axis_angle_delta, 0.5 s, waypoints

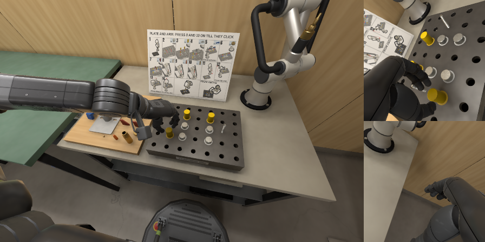R 348 -422 241, 0 0 -100, 99 -17 0, 96, tips 15 -12 123, 21 106 124, 4 106 125, -13 107 122, -28 104 102. L 399 134 107, 4 1 -100, -74 68 -2, 27, tips 15 -25 124, 24 -66 125, 6 -67 125, -10 -42 57, -22 -41 51. Base. Head 12 44. Camera 152 16 495, 58 15 -80, 20 -98 -3

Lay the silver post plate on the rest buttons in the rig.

right position: -0.1 0.1 0.0; rotation: -0.93 -0.36 -0.06 0.1; thumb: 0.0 0.0 0.0
left position: 2.5 17.4 2.4; rotation: -0.04 0.09 1.00 14.3; gripper: 4.6; thumb: 0.0 0.8 0.0; index: 0.0 -1.1 0.0; middle: 0.1 -1.0 0.0; ring: 0.0 0.2 0.9; little: 0.0 0.2 0.7
base: 0.0 0.0 0.0
